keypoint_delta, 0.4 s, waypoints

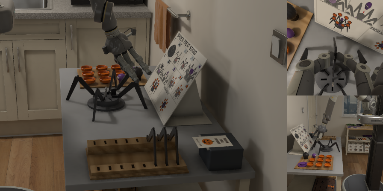R -46 649 1906, 36 92 16, 53 -5 -85, 0, tips 0 -12 175, 30 122 159, 0 10 177, -30 119 162. Base. Camera 781, 1 37 93, 100 -3 0

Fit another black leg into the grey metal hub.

R500503499t500526486i500500500m500461475r500504496 B500500500
